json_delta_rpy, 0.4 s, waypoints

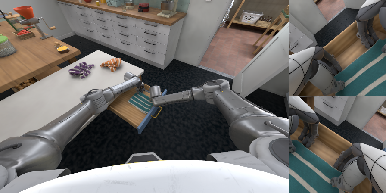R 644 -114 684, -4 23 -97, 84 -52 -16, 28, tips 15 30 134, 25 73 135, 6 74 135, -11 72 131. L 732 -11 684, -15 10 -98, -68 71 17, 28, tips 15 -30 134, 25 -73 136, 6 -74 135, -11 -72 131. Base. Camera 131 -7 1413, 60 -5 -80, -9 -100 0

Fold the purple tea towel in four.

{"right": {"position": {"x": 3.6, "y": -3.4, "z": -0.4}, "grip": 0.32, "thumb": {"thumb_x": -1.0, "thumb_y": -4.2, "thumb_z": 0.2}, "index": {"index_x": -0.1, "index_y": 2.2, "index_z": 0.5}, "middle": {"middle_x": 0.0, "middle_y": 1.8, "middle_z": 0.0}, "ring": {"ring_x": 0.0, "ring_y": 4.2, "ring_z": 0.0}}, "left": {"position": {"x": 3.4, "y": -2.3, "z": -0.3}, "rotation": {"roll": 0.2, "pitch": -0.1, "yaw": 0.0}, "grip": 0.32, "thumb": {"thumb_x": -0.9, "thumb_y": 4.7, "thumb_z": 0.2}, "index": {"index_x": 0.3, "index_y": -2.2, "index_z": 0.0}, "middle": {"middle_x": 0.0, "middle_y": -2.0, "middle_z": 0.0}, "ring": {"ring_x": 0.0, "ring_y": -4.5, "ring_z": 0.7}}, "base": {"forward": -0.2, "left": 0.3, "turn_left": -0.1}}
